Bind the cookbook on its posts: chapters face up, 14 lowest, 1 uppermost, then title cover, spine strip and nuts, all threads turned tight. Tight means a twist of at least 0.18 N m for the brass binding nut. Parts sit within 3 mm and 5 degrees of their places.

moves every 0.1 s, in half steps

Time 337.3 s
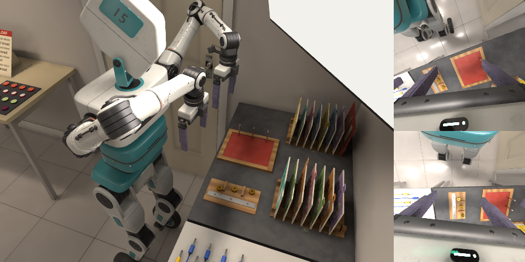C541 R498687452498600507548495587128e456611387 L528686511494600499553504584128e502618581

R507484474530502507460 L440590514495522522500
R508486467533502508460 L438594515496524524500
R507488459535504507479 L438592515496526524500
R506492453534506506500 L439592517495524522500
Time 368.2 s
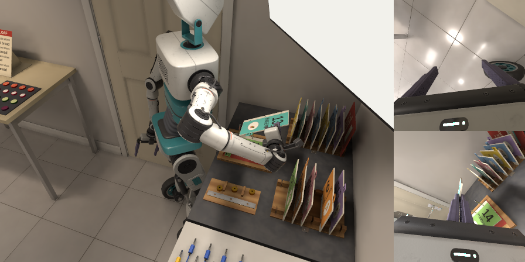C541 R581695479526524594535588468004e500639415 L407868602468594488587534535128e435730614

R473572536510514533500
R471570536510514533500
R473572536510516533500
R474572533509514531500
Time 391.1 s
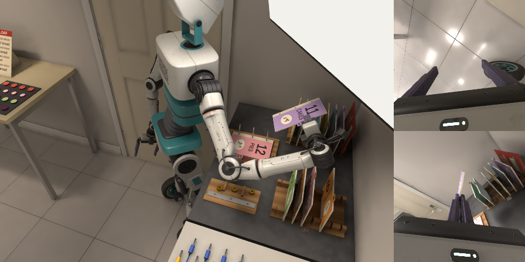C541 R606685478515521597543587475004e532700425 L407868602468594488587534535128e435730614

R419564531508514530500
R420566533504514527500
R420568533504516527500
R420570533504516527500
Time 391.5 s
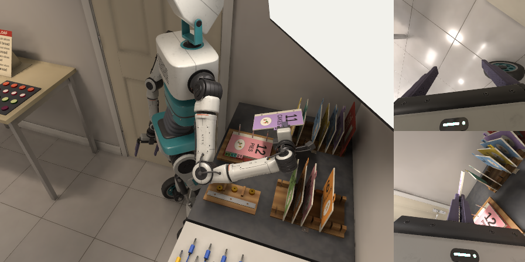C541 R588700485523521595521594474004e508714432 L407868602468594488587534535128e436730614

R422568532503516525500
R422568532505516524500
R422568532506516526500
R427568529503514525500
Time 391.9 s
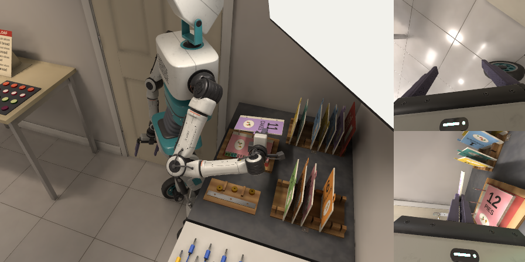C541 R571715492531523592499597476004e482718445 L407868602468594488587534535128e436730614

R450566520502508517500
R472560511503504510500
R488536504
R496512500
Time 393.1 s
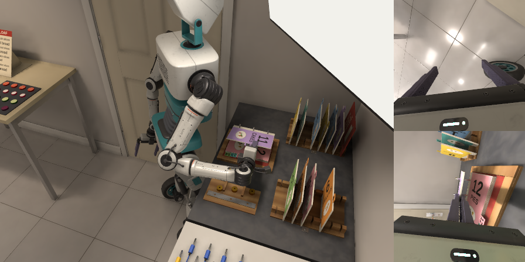C541 R566734493533524591492597478004e472719455 L407868602468594488587534535128e436730614

R500554500
R501546502e506514513
R500526500e504510509
hold
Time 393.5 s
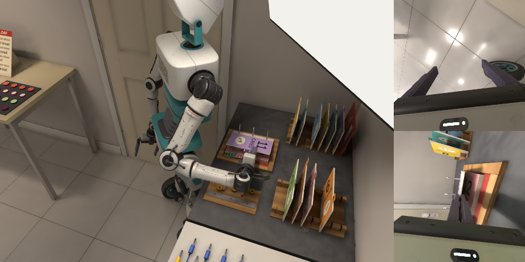C541 R566744493533524591492597478004e473721457 L407868602468594488587534535128e435730614

hold
hold
R500500500500500500538
hold
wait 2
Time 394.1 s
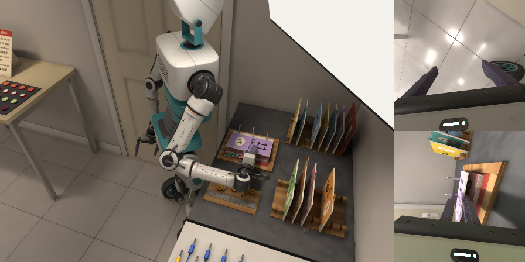C541 R566744493533524591492597478023e473721457 L407868602468594488587534535128e435730614

hold
hold
R499498498
R495498485
R489496472500500500495
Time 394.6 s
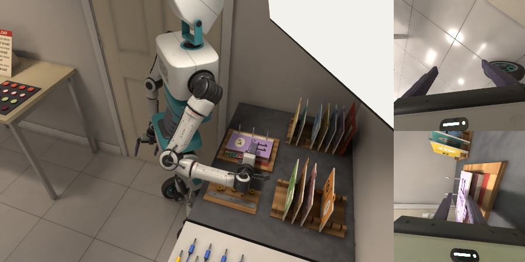C541 R566743493533524591492597478042e473721457 L407868602468594488587534535128e435730614

R489480470
R492456475500500500486
R496434487
R498424496500500500480
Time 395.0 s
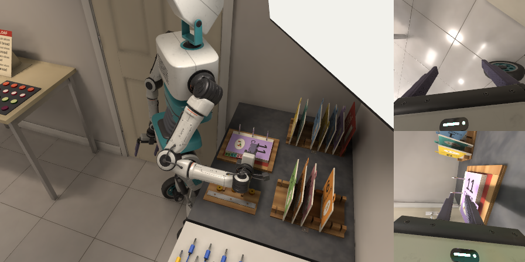C541 R564734487533524591492597477028e472718453 L407868602468594488587534535128e435730614

R498430501
R499446503
R500470500
R502490499
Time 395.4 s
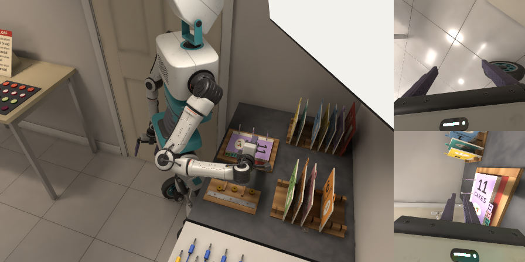C541 R563723487533525591492597477022e471715450 L407868602468594488587534535128e435730614

hold
hold
B500500501
B500500509
B500500523
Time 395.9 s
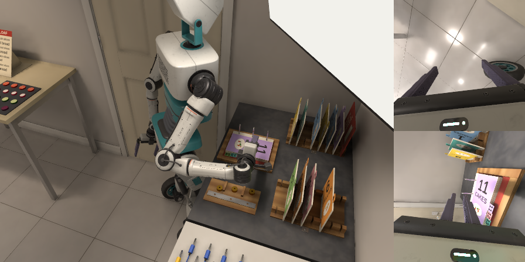C541 R564723488532524592492597477022e472715450 L406868601468594488587534536128e434730614

R501500502500498500500 B500500540
L499500498 B500500553
B500500562
L499500498 B500500566
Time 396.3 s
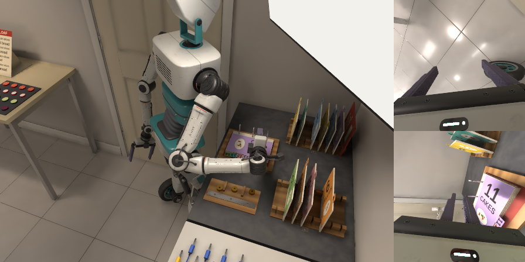C541 R570723499519524595495597477022e486715450 L399868591470594484582534547128e424730606

B500500566
R500500500 B500500561
B500500552
B500500540
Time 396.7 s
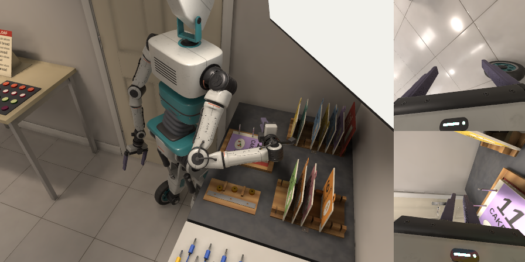C541 R577723518501524597500597476022e503715453 L391868575474594479571534562128e413730595

B500500524
R499500498 L501500502
hold
R499500498
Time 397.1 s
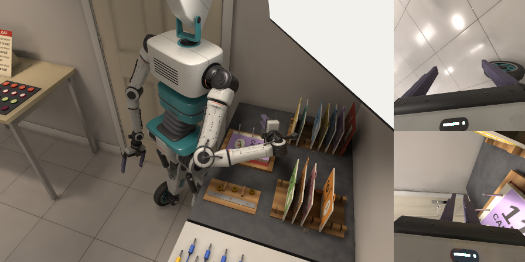C541 R578723524495524597501597476022e507715454 L389868570475594477567534566128e410730592

hold
hold
R518486500494492492500
R538472499488482484500
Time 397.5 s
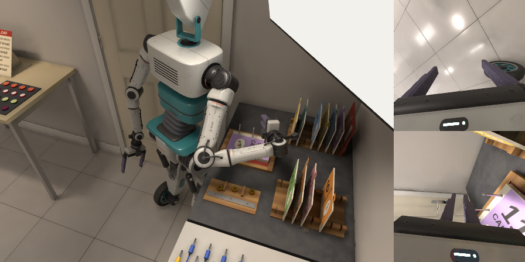C541 R579721524493526596504597474022e509715453 L389868570475594477568534566128e410730592

R547466497483476479500
R552462497483476479500
R552460497482476478500
R552462497482476478500
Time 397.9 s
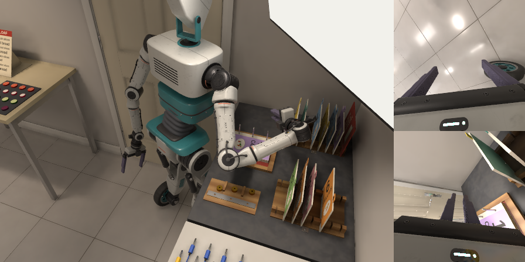C541 R590713523481540590525590465022e533710445 L389868570475594477567534566128e410730592

R554462496482476478500
R555462498482476478500
R554462496482476478500
R554462496482476478500
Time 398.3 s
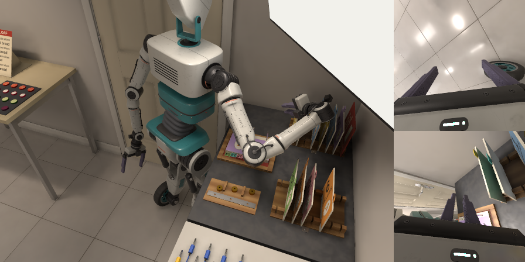C541 R602705522473556578547579460022e556697443 L389868570475594477567534566128e410730592

R555462495484476477500
R555462495484476477500
R557466494482478478500
R561474497480478477500
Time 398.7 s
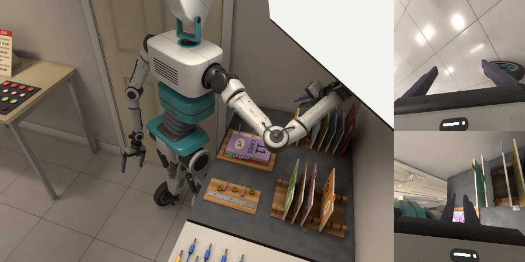C541 R614697521470570565566564461022e574680445 L389868570475594477567534566128e410730592

R564482498478480478500
R567492500476482478500
R571504503474484479500
R573514504472484478500
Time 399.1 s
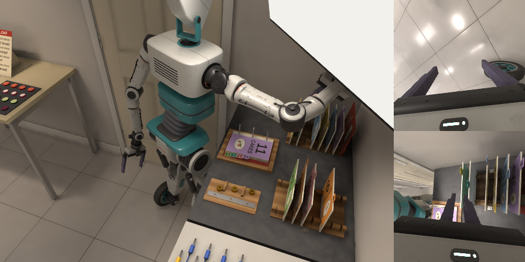C541 R627694521473583549580548463022e585658452 L389868570475594477567534566128e410730592

R576524505470486479500
R579532506470490479500
R580538508470492479500e534452570
R579540506470490479500
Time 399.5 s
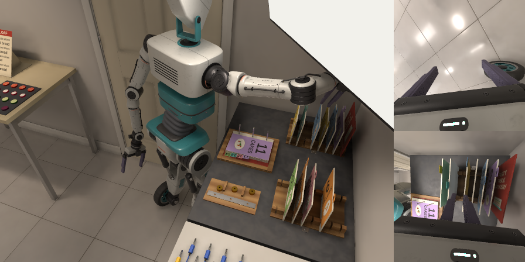C541 R646701522484596523590524463022e593642467 L389868570475594477567534566128e410730592

R579544506470490479500
R574548506472492480500
R552560506480494486500
R528572502489498492500
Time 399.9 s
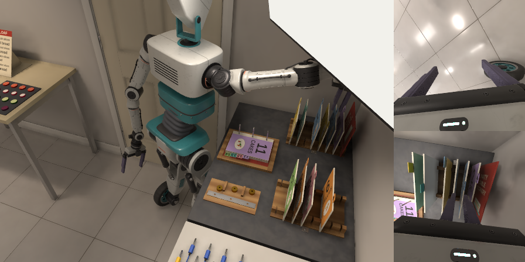C541 R660709523495600504594506466022e599639483 L389868570475594477567534566128e410730592

R509572500e507514510
R502560499e502506504
R498534501e501502502
R498512501
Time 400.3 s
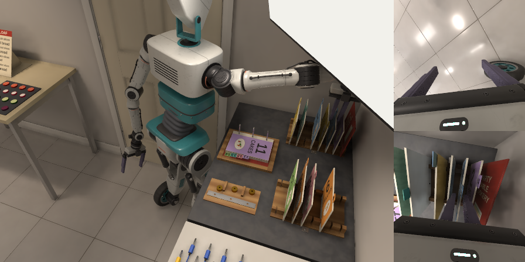C541 R662724523497600501594503466022e601641485 L389868570475594477567534566128e410730592

hold
hold
R500500500500500500478
hold
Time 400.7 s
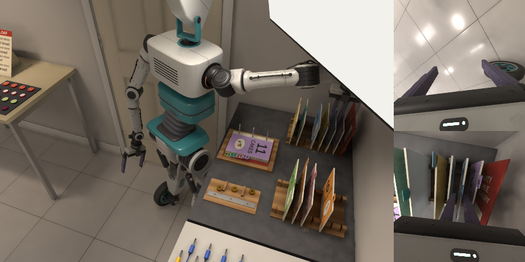C541 R662724523497600501594503466022e600641485 L389868570475594477567534566128e410730592

hold
hold
hold
hold
R500484500500500500500
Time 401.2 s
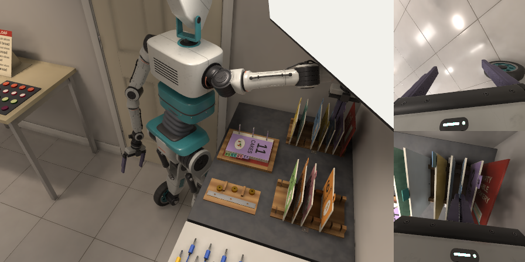C541 R662724523498600501594503466004e600641485 L389868570475594477567534566128e410730592

R502454499
R499430489505500497500
R494424474517500494500
R487432455525500492500
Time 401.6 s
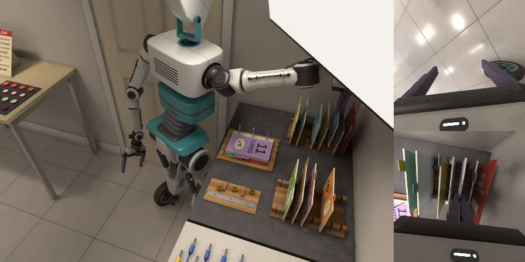C541 R662711521500600507594502466004e597637478 L389868570475594477567534566128e410730592

R483444448530500489500
R483452448534502488500
R481454447535502489500
R482454449535500489500
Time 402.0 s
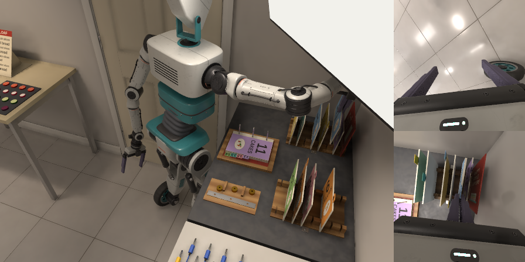C541 R658701510508596528594502466004e586652454 L389868570475594477567534566128e410730592

R483454448534500488500
R482452446532500489500e475606486
R482452444533500490500e479576495
R482452442533500490500e479560499
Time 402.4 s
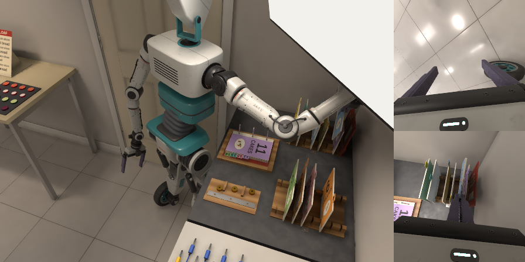C541 R655691499517584552594502467004e580676450 L389868570475594477567534566128e410730592

R481450443534500488500e480544496
R482448442534502488500e477526489
R481448443535502489500e477514485
R477446444535500489500e476506483
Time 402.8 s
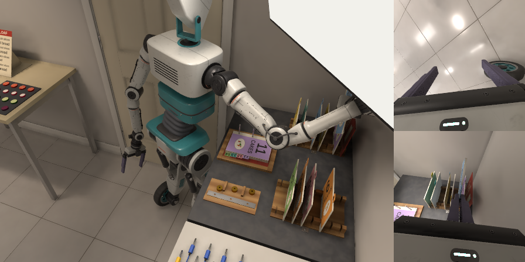C541 R650680487524565572594502466004e576684448 L389868570475594477568534566128e411730592

R474446446534502492500e476504483
R461456466530504503500e471510483
R444474499522508518500e462520481
R434488524514508529500e451522477
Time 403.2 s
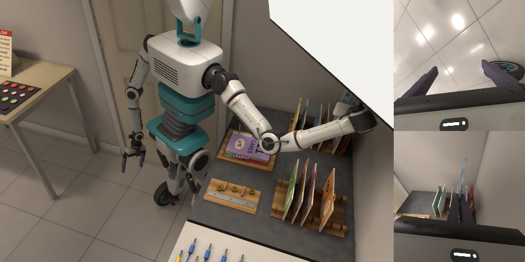C541 R641670478527545585592513464004e569686444 L389868570475594477567534566128e410730592

R429498537510508533500e447516475
R432504543506506535500e446508476
R432504543507506537500e448502476
R430504543507506537500e454510485
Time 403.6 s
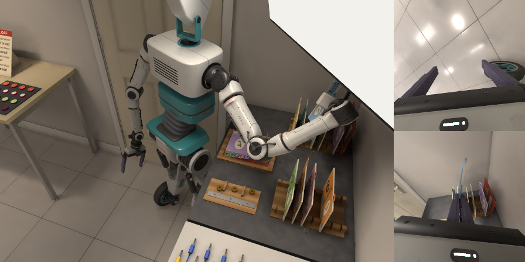C541 R626670487521547586583538459004e557689439 L389868570475594477568534566128e411730592

R430506543507508537500e462518492
R433512544507506537500e462520496
R434520546509506536500
R433532549509506536500
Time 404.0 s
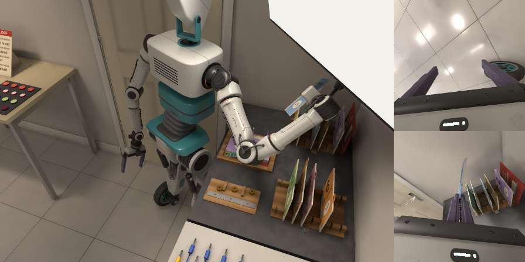C541 R611673497513547587567561457004e548693437 L389868570475594477567534566128e411730592

R431542550511506535500
R433554551511504535500
R435564550512504534500
R440572550511504532500e431552527
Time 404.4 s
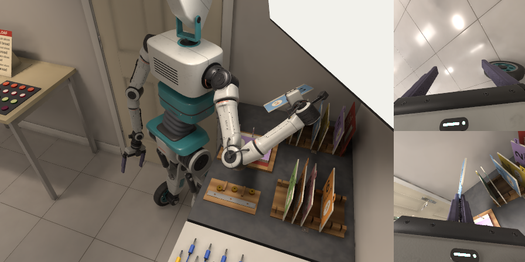C541 R598683506506543590549577460004e534702440 L389868570475594477567534566128e411730592

R442576549512504530500
R442576549512504530500
R442576549512504530500
R443578548511502530500
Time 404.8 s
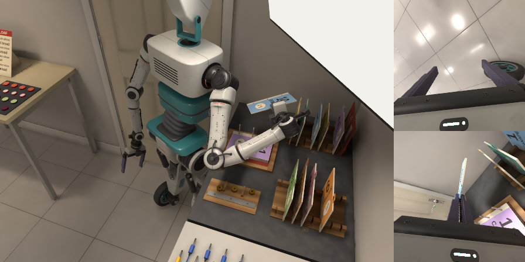C541 R583701519500534594526591467004e516712448 L389868570475594477567534566128e411730592

R445576547511502530500
R448572544511504526500
R452564539510504524500
R465544528506502517500
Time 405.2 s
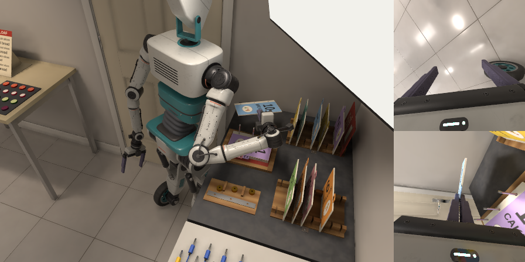C541 R572717529496525597505597475004e501716458 L389868570475594477567534566128e411730592

R484520512502500508500
hold
hold
hold
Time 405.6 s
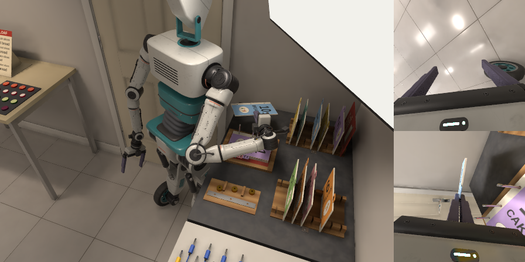C541 R569720530495524597501597476004e499716459 L389868570475594477567534566128e411730592

hold
B500500499
B500500491
B500500476
R501500497 B500500460
